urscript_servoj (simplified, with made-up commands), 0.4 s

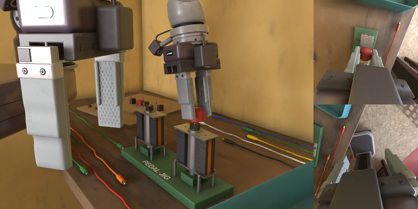R joints -16 -13 43 108 0 42 16, 331 -113 211, 0 0 -100, 0 -100 0, 94. L joints 0 6 33 112 23 23 -60, 399 154 161, 15 -15 -98, -64 -77 2, 30. Torso joints 755. Base. Camera 470 -338 304, -28 93 -25, 96 29 -1
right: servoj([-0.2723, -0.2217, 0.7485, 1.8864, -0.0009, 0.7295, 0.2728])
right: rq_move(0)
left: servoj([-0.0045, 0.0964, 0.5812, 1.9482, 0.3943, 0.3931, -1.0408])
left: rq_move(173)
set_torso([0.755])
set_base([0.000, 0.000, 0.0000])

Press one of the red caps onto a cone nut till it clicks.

left: servoj([0.0738, 0.1575, 0.6173, 1.8595, 0.5397, 0.5078, -1.2246])
left: rq_move(255)
set_base([0.000, 0.000, -0.0003])
